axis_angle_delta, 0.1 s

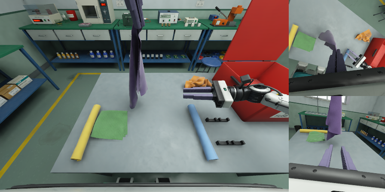R 478 -206 953, 26 93 -26, 96 -27 0, 30. L 487 15 1236, 16 -23 -96, 55 -78 28, 2. Base. Head 0 48. Camera 149 0 1299, 67 0 -74, 0 -100 0

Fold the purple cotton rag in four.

right position: 0.0 0.0 0.0
left position: -0.1 0.2 0.0; rotation: 0.35 -0.30 -0.89 8.5; gripper: 0.0
base: 0.0 0.0 0.0
